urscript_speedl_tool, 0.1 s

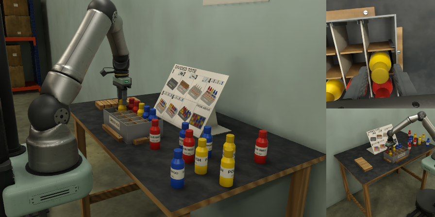R -192 366 1350, 0 100 0, -52 0 85, 42. Base. Camera 482, 0 28 96, 100 -1 0

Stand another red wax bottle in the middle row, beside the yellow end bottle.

speedl(in_tool([-0.004, -0.007, -0.058, 0.00, 0.00, 0.00]), a=5)
rq_move(158)
set_base([0.000, 0.000, 0.00])
